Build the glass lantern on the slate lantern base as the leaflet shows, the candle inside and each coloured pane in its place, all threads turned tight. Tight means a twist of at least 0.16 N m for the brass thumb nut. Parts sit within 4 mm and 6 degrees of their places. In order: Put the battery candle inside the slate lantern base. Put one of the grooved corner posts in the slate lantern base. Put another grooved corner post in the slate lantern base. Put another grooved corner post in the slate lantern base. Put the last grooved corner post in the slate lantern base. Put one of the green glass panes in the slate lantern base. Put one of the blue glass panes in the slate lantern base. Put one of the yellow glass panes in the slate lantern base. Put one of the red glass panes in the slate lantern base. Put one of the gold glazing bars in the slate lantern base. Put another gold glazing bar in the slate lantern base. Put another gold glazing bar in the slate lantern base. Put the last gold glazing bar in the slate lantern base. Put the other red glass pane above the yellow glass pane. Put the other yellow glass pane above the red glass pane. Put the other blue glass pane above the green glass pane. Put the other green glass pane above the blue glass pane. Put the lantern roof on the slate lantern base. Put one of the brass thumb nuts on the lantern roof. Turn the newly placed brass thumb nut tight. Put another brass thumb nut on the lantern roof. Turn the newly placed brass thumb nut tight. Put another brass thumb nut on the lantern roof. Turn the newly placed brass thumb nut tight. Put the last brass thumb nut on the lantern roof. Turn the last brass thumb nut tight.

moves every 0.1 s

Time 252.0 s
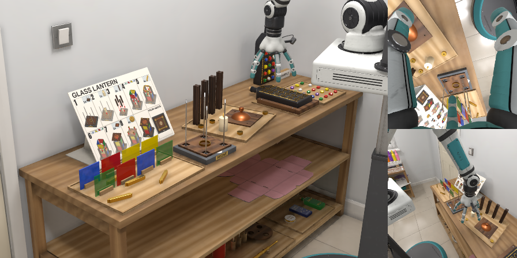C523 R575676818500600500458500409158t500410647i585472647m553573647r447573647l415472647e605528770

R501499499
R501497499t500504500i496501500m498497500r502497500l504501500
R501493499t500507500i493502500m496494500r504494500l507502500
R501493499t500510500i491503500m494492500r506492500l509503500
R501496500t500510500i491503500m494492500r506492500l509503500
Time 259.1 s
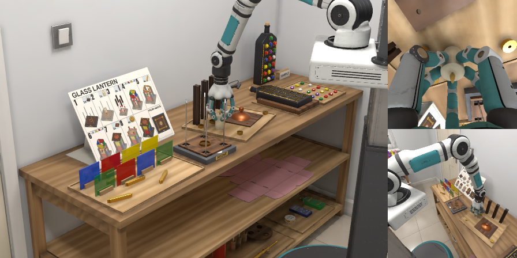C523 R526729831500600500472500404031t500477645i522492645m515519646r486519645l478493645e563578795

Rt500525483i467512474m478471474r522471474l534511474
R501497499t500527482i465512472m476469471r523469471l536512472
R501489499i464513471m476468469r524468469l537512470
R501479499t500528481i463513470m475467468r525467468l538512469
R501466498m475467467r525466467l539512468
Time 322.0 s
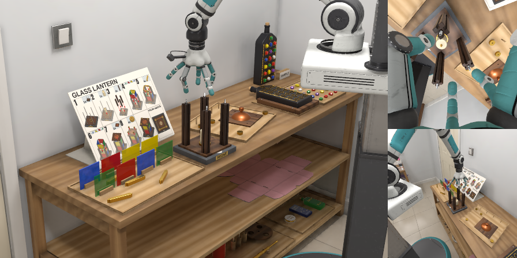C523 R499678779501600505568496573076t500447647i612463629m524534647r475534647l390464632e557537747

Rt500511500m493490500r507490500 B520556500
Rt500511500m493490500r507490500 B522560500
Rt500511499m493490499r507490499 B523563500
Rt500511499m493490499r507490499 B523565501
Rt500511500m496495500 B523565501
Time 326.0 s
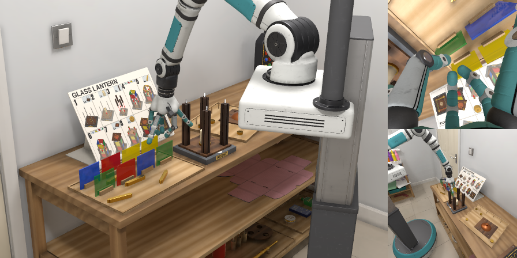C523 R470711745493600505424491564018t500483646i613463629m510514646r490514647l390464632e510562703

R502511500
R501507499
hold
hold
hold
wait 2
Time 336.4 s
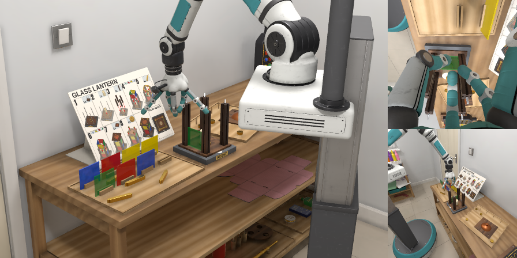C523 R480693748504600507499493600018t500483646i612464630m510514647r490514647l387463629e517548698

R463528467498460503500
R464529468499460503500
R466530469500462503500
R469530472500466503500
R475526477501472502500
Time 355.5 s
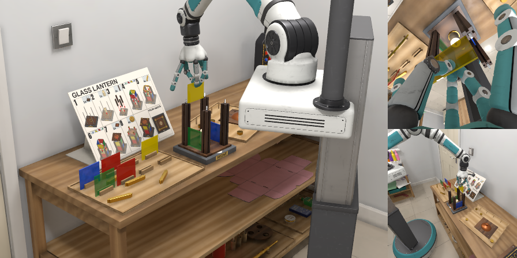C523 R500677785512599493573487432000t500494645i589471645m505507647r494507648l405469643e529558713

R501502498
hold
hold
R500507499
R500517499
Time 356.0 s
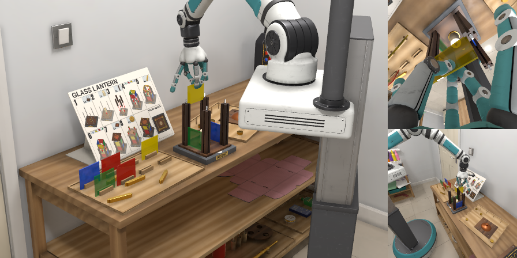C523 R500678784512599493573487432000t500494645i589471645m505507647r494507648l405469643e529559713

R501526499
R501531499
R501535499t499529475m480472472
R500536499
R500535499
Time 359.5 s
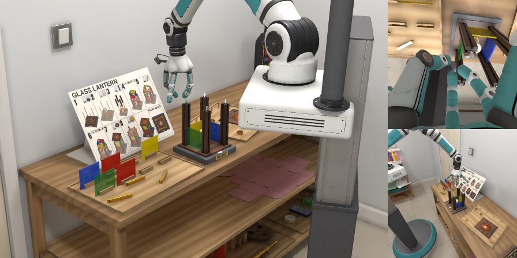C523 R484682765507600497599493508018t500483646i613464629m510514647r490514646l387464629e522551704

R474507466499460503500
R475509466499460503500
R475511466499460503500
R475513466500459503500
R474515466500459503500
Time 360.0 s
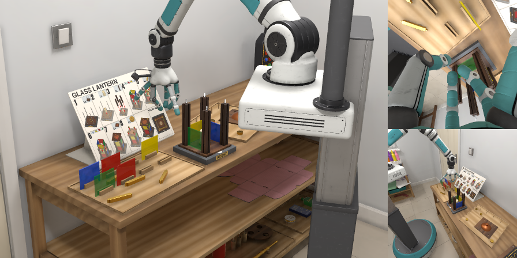C523 R470688747503600500567498575018t500483646i613464629m510514647r490514646l387464629e514549696

R474516466501460503500
R475518466501460503500
R475519467501460502500
R475520467502460502500
R475521467503460502500
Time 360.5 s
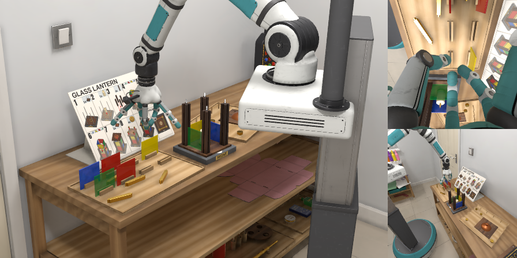C523 R456698729498600503497497600018t500483646i613464629m510514647r490514646l387464629e504553689

R475523466503460501500
R475523468503460501500
R477524470503463501500
R481522474502469501500
R485519480502476501500
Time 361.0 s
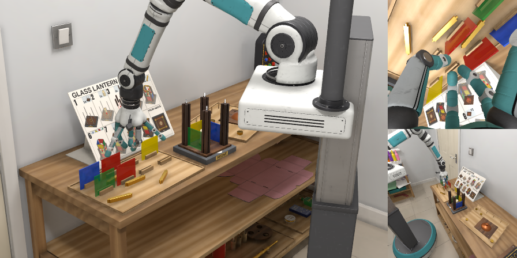C523 R443711712494600505433492574018t500483646i613464629m510514647r490514646l387464629e493562682

R491514487501484501500
R496510493501491500500
R498504498
R500501499
hold
hold
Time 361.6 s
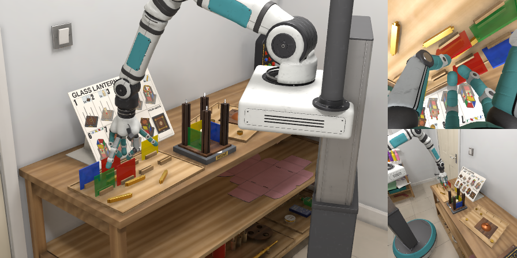C523 R440716708493600506422491562018t500483646i613464629m510514647r490514646l387464629e491566680

hold
hold
hold
R502499501
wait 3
R500505500
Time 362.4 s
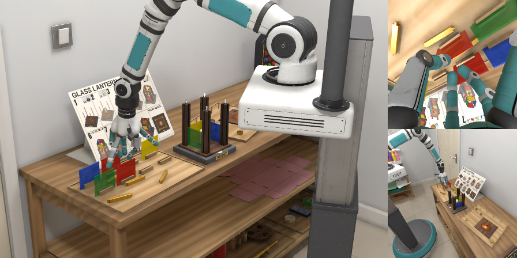C523 R440716708493600506422491562018t500483646i613464629m510514647r490514646l387464629e491566680

R501510500499499500500
R501513500
R501513500t500501500m499499500r501499500
R501512500t500505500m497496500r503496500
R501509500
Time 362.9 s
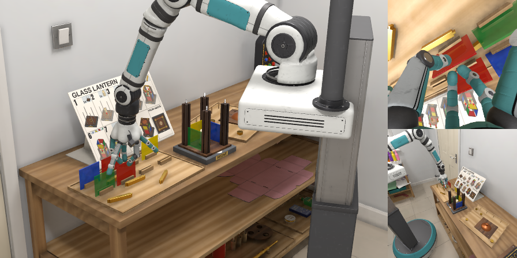C523 R440723708493600505422492562015t500485646i613464629m509513647r491513647l387464629e489572681

Rt500505500m496496500r503496500
R501500500t500505500m496495500r503496500
Rt500505500m496495500r503496500
Rt500505500m495494501r504495499
Rt500499500m497497500r505494502
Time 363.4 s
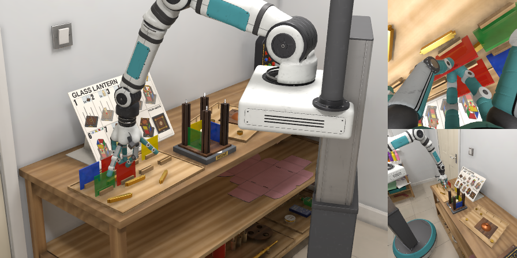C523 R440724708493600505422491562004t500491647i613464629m506508649r493508648l387464629e489573681

Rt500507495i499500501m494492493r505494495l501500501
Rt500520486i496501504m487483484r512484485l504501503
Rt500531475i494502505m481476475r518477473l506502505
R501497500t500531474i494502505m481474474r519476473l506502505
R501489500i494502505l506502505
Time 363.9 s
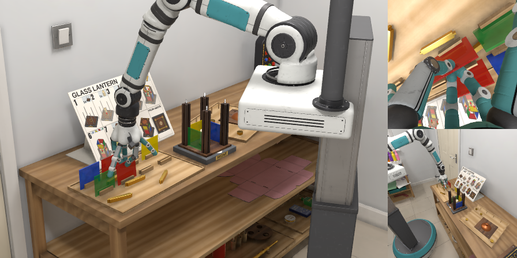C523 R440724708493600505422491562000t500494645i607465634m505507647r494507647l392465634e489572681

R501479500t500529476i494502505r519475475l506502505
R501466500i494502504l506502504
R504456501i494502504l506502504
R510450507i494502504l507502504
R518449512500501500500i493502504r519476476l507502504
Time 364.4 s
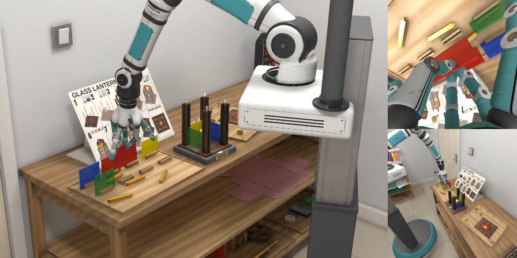C523 R442705709493600506422491562000t500494645i599468640m505507647r494507647l401468640e495557679

R526453518i493502504l507502504
R532458522500501500500i494502503l506502503
R537464526501501500500i495502503l505502502
R540469528501501500500
R542473530500501500500
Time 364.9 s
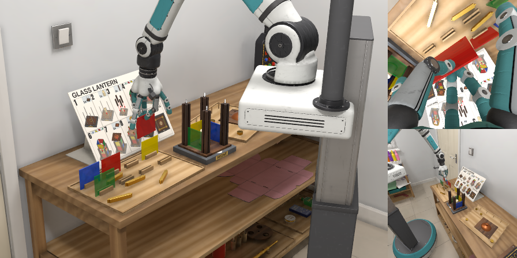C523 R457685720492599507423490563000t500494645i591470644m505507647r494507647l410471645e511539682

R543476531500502500500
R544479531
R545482530501501500500
R545484531
R546486532501502500500m481473474
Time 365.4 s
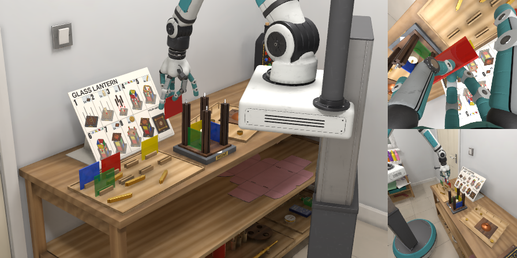C523 R482673739491599507425489565000t500494645i590471645m505507647r494507647l411471645e527530686

R546487532
R547488532501501500500
R547490532501501500500
R546492532501502501500
R542494529
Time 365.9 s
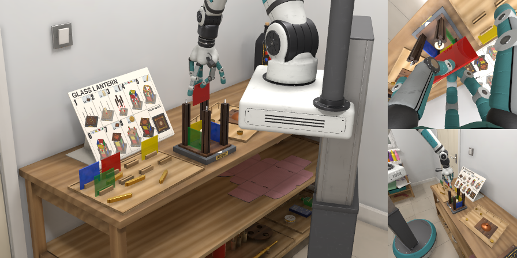C523 R507668758490599508427487567000t500494645i590471645m505507647r494507647l411471645e541528692

R536496524t499529475m481473473r519477477
R526499517
R516502510501501500500
R508507504
R503510500
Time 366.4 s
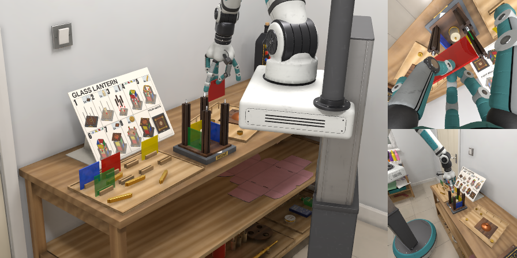C523 R519669767489599509427486567000t500494645i590471645m504507647r494507647l411471645e546530696

R500506499
hold
R500499499
hold
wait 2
R500499498t499529476r519478478
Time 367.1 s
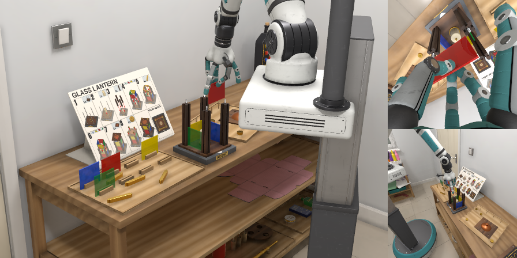C523 R519671767490599509428486567000t500494645i590471645m504507647r494507647l411471645e546531697

hold
Rt499529476m481472472
Rt499529476
Rt499529476
Rt499529476
R501500498499500500500t499529476
R501502499498500501500t499529475
R501504500497500502500t498529475
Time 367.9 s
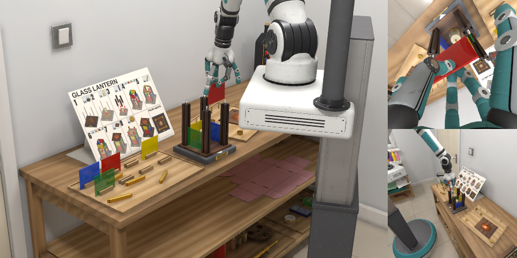C523 R519671766489599508428487568000t500494645i590471645m505507647r494507647l411471645e546532698

R501505500497499502500t498529476
R501505499498499502500t498529476
R501505498t498529476
R500504499t498529476
R500504499t498529476r519478479
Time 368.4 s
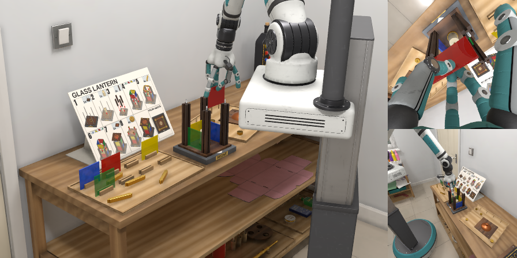C523 R519674766487599504427487567000t500494645i590471645m505507647r494507647l411471645e546534701

R500504499t498529476
R501504499t498529476
R501505499t498529475
R501505499t498529475
R500503499t498529475m481471471
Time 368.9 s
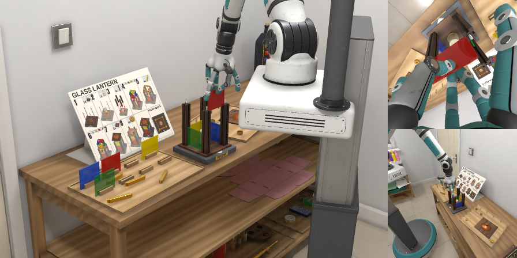C523 R519678766487599504427487567000t500494645i590471645m504507647r494507647l411471645e546536702

Rt498529475
Rt498529475
Rt498529476
Rt498529476
R501504499t498529476
R501512499t498529476
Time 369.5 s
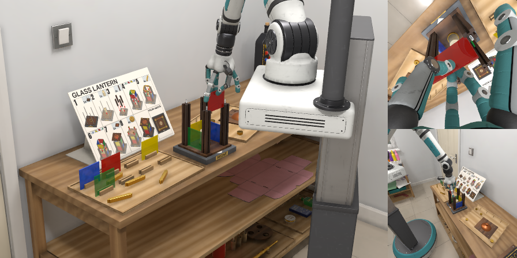C523 R519679766487599505427487567000t500494645i590471645m504507647r494507647l411471645e545537703

R501522499t498529476r519479479
R500530498t498529476
R500535498t498529476m480471471
R500536499t498529476
R501535499t498529476
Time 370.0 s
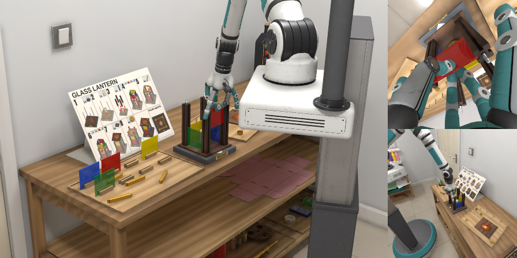C523 R519697766487599504427487568000t500494645i590471645m504507647r494507647l411471645e543547711

R501535499t498529476
R501533499t498529475
R500531498t498529475m480471470
R500524499t498529475
R501516499t498528477m481472472r518480480
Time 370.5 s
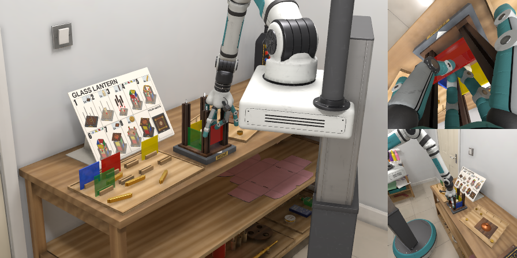C523 R519714767487599504427487567000t500494645i590471645m504507647r494507647l411471645e541561719

R501510498t499514491m490485489r509490492
R501508498t500499500m500499500r501500500
R501506499m500501500r500501500
Rm500500499
Rt500500499m500500499r500500499
Rt500499499i502499499m500501499r500501499l498499499
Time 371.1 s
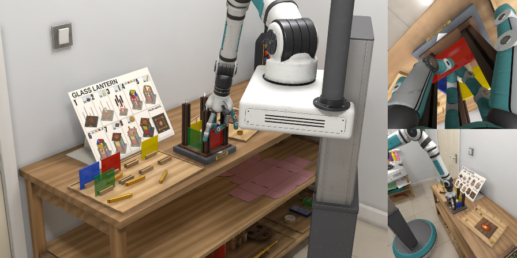C523 R519717766488599505427487567005t500491646i590471645m506509648r492509648l411471645e540564720

Rt500495499i504499498m503504499r498504499l496499498
Rt500493500i513496492r499503499l488496494
Rt500494501i516495489m502503499l487496492
Rt500498502i515495489m501501500l485495490
Ri511496491l488496491
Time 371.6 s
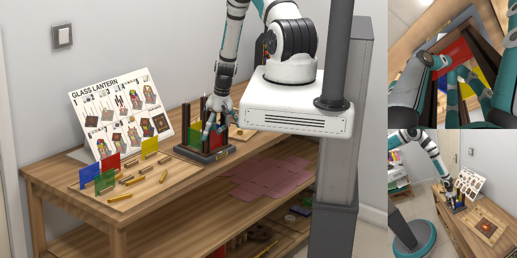C523 R519717767488599505427487567015t500484646i605466636m508513647r491512647l397467637e540564720

R501498499i507498494
R501490499i505498496l495498495
R501478499l497499497
R501462499
R501451498t500498500m501501500r499501500
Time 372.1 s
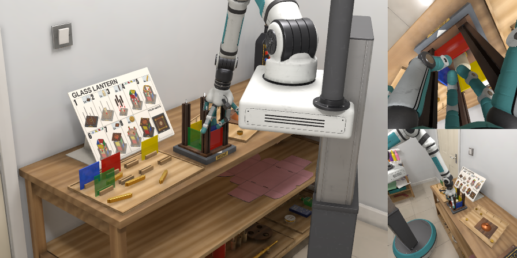C523 R519708766487599505427487567014t500485647i613463629m509513647r491512647l388464630e541557717

R498446496t500495500m503504500r498504500
R493447491500499499500
R483454481500495498500
R473463471500489497500m501501500r499501500
R466476463499482495500
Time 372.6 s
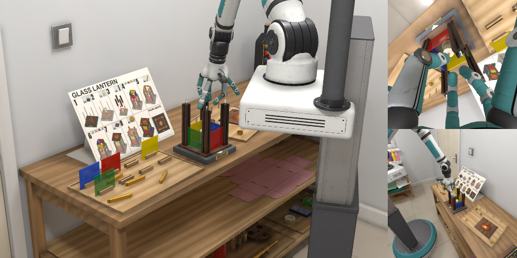C523 R514684761488599505424488563023t500480647i613463629m511516647r489516647l388464629e540537702

R462488458499476494500
R460499457499474493500
R461508457499475494500
R462516458498482496500
R464523459498490498500
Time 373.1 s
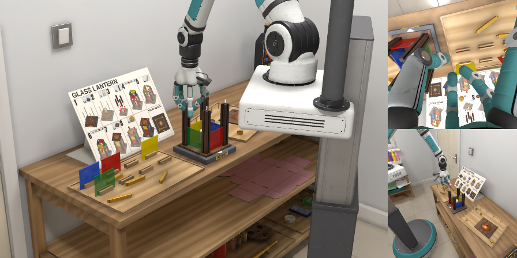C523 R491684736499600501403499524023t500480647i613463629m511516647r489516647l388464629e526535692

R468530463
R471536466500499500500
R474542470
R478547475500500501500
R483551481
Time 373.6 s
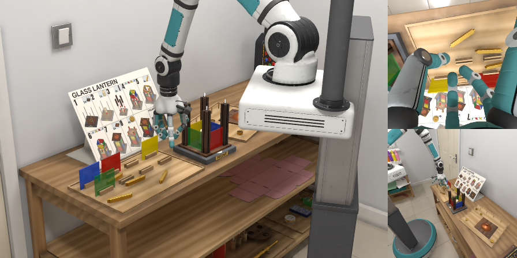C523 R477702719501600500402501520023t500480647i613463629m511516647r489516647l388464629e508550690

R488553485
R493549490
R496541495
R499529498
R500518499
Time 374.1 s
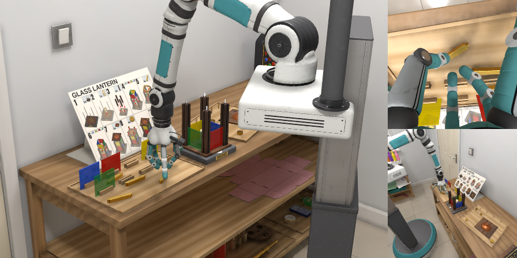C523 R472729713501600500402501520023t500480647i613463629m511516647r489516647l388464629e498570693

R500508500
hold
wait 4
R501499500
hold
hold
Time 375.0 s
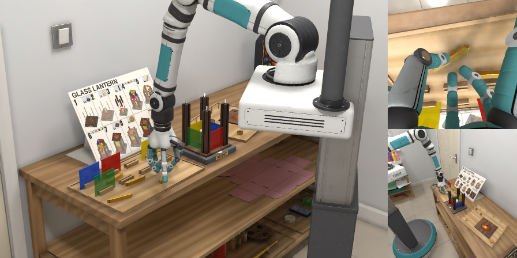C523 R472731713500600500402500520023t500480647i613463629m511516647r489516647l388464629e497572694

R501507500
R502515500t500502500m499498500r501498500
R502517500t500505500m497496500r503495500
R501514500t500505500m497496500
R500508500t500505500m497495500r504495500
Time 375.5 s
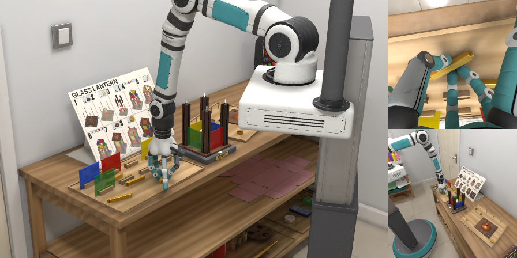C523 R472738713500600500402500520016t500484647i613463629m510513647r490513647l388464629e496578695

Rt500501499m499498499r502498499
Rt500511494i499501501m494492494r506492494l502500502
Rt500522485i496501504m488484487r512484487l504501504
Rt500530477i494502505m484478481r516477480l506502505
Rt500530476i494502505m485478481r515477480l506502505
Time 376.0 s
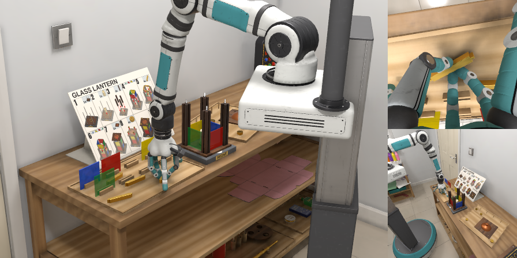C523 R472739713500600500402500520007t500488645i608465633m506510645r494510645l392465633e496579695

Ri494502505l506502505
Ri494502505l506502505
R501498500i494502505l506502504
R501489500i494502504r514477480l506502504
R501478500l506502504
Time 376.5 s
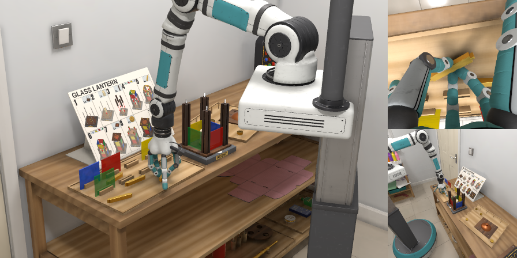C523 R472737714500600500402500520007t500488645i601467639m506510645r494510645l400467639e496577695

R501464500l507502504
R503454501i496501502m487478482
R505446504i495502503r514476480
R508443508499501500500i495502503l504501502
R513444514499503500500
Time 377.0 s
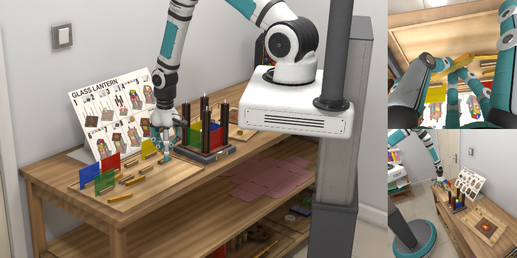C523 R474709716499600500402500521007t500488645i594470643m506510645r494509645l408470644e504555691

R519448520500506500500i497501501l504501502
R524453526500512500500
R528458530500518499500
R532465535500523499500i498501501r513476480l501501500
R536472538500525500500
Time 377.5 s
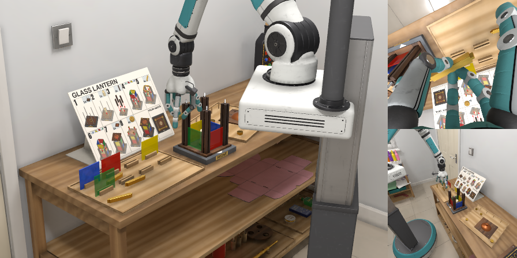C523 R488687733499600500413499550007t500488645i591471644m506510645r494509645l411471645e521538691

R538478540500523500500
R538483541500519499500
R539489543500511499500
R540493542
R537497539
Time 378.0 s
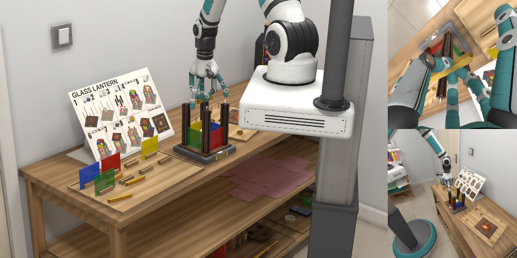C523 R509680756499600499427500568007t500488645i590471645m506510645r494509645l411471645e535536699

R532500535
R524503525m488477482r513475480
R515505515
R507509506
R502510501
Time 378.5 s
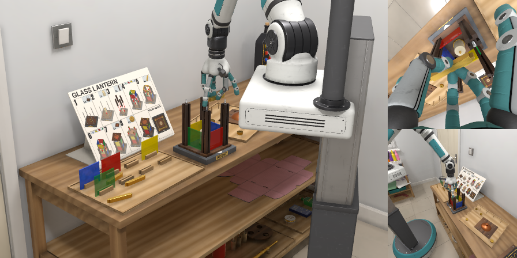C523 R518684766500600499427500568007t500488645i590471645m506509645r494509645l411471645e540541706

R501507499
hold
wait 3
Rm489477482r512475479
R500498498
hold
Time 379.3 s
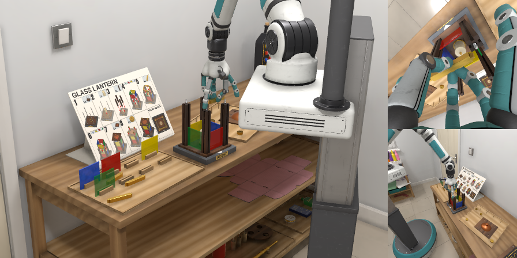C523 R518685766500600500427500568007t500488645i590471645m506509645r494509645l411471645e540542706

R500499498
hold
hold
hold
R500501499
R500503499501500500500m489477483r511474480
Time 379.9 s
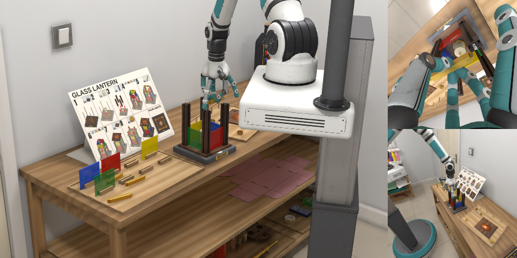C523 R518685766500600500427500568007t500488645i590471645m506509645r494509645l411471645e540543707

R500505499502499499500
R501505499502499499500
R501505499
R501504499
R501504499
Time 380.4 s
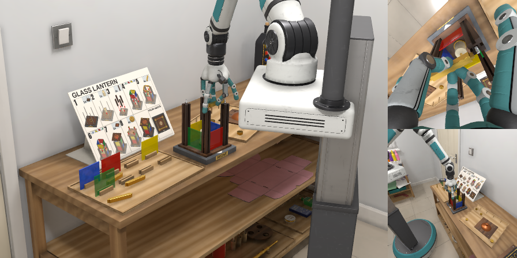C523 R518689766501600502426499567007t500488645i590471645m506509645r494509645l411471645e539544707

R501505499
R500505499
R500504499
R501504499
R501505499
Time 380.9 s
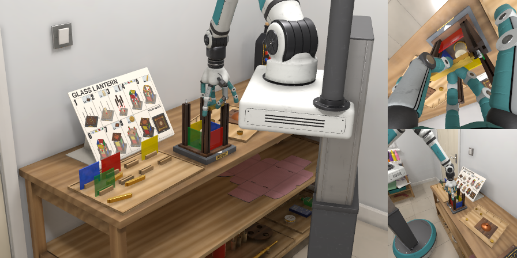C523 R518692766501600502426499567007t500488645i590471645m506509645r494509645l411471645e538546709

hold
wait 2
R501499498m490477483r510474479
hold
hold
R500507499501500501500
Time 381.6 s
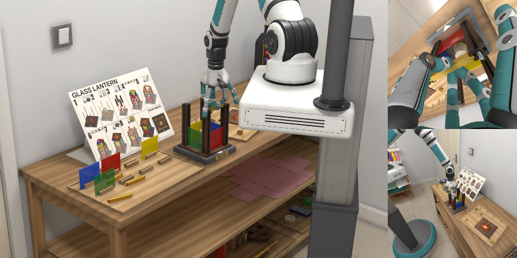C523 R518692766501600502426499567007t500488645i590471645m506509645r494509645l411471645e538547709

R501516499502500502500
R501525498503500503500
R501530498504500504500
R501530498504500504500
R502526499504500503500
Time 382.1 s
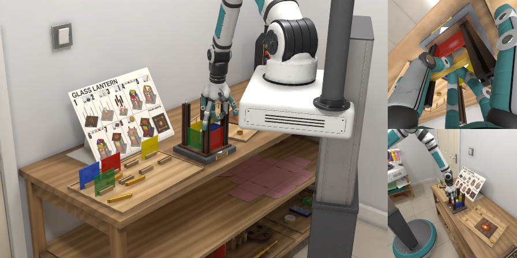C523 R518706766495600507426492567007t500488645i590471645m506509645r494509645l411471645e538555714

R501519499503500502500
R501513499t500523483m492484488r508480485
R501509498t500508495m498494497r503493496
R500507498t500499500m501500500r499500500
R500504499
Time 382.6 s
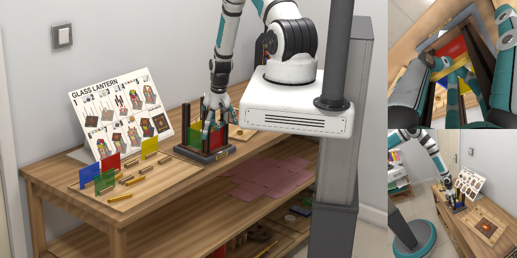C523 R518714766494599509426489567009t500486646i590471645m507510646r493510646l411471645e537560717

Rm500500499r499500500
Rt500500499m500500499r499500499
Rt500498500i502499499m502503500r498502500l498499499
Rt500497499r498503499
hold
